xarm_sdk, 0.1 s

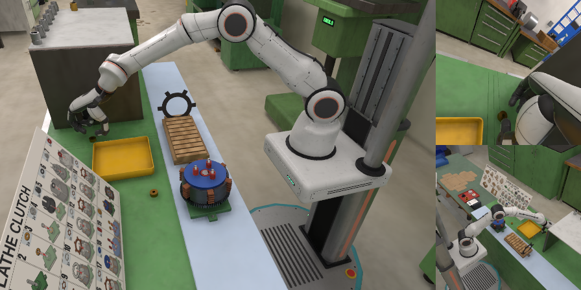R 785 -315 854, -1 0 -100, 87 -49 -1, 19, tips 24 38 154, 24 95 157, 9 62 105, -14 57 94, -30 56 85. Base. Camera 642 705 1498, -26 -77 -59, -95 30 4
arm.set_servo_cartesian([785.4, -314.9, 854.3, -179.5, 0.2, 60.7])
arm.set_gripper_position(118)
arm.move_thumb(24.1, 38.4, 154.5)
arm.move_index(23.9, 95.2, 156.8)
arm.move_middle(8.7, 62.0, 105.0)
arm.move_ring(-13.9, 56.8, 93.9)
arm.move_little(-30.1, 55.7, 84.5)
base.move(0.0, 0.0, 0.0)

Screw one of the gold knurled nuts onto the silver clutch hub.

arm.set_servo_cartesian([784.7, -314.2, 849.2, -179.5, 0.2, 60.7])
arm.set_gripper_position(115)
arm.move_thumb(23.8, 39.2, 154.5)
arm.move_index(23.6, 94.6, 156.7)
arm.move_middle(8.3, 62.1, 104.9)
arm.move_ring(-14.0, 57.1, 93.1)
arm.move_little(-29.7, 55.7, 84.6)
base.move(-0.1, 0.2, 0.0)
